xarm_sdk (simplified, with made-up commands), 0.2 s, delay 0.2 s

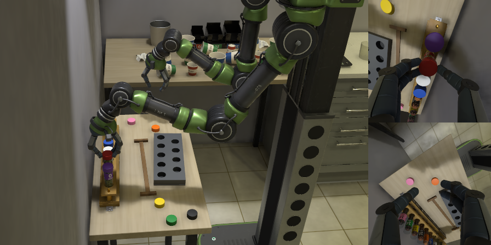R 446 -297 1073, 0 0 -100, -90 44 0, 43, tips 0 -31 146, 12 30 146, -12 30 146. L 654 136 1045, -4 0 -100, 99 17 -4, 28, tips 0 21 145, 12 -24 146, -12 -23 146. Base. Camera 591 1386 1984, -14 -83 -54, -99 13 4
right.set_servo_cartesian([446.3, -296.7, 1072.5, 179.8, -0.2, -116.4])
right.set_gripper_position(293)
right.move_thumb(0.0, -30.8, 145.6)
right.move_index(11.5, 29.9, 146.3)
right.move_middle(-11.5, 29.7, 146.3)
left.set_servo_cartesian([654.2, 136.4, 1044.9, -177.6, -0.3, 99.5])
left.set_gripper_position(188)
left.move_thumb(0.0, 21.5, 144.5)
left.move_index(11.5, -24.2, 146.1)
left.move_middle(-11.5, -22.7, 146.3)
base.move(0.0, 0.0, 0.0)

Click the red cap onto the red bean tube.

right.set_servo_cartesian([446.1, -296.6, 1072.6, 179.8, -0.1, -116.4])
right.set_gripper_position(294)
right.move_thumb(0.0, -31.2, 145.4)
right.move_index(11.5, 30.0, 146.2)
right.move_middle(-11.5, 29.8, 146.3)
left.set_servo_cartesian([653.7, 136.3, 1033.6, -177.6, -0.3, 99.5])
left.set_gripper_position(89)
left.move_thumb(0.0, 3.8, 137.8)
left.move_index(11.5, -9.2, 141.4)
left.move_middle(-11.5, -6.9, 141.4)
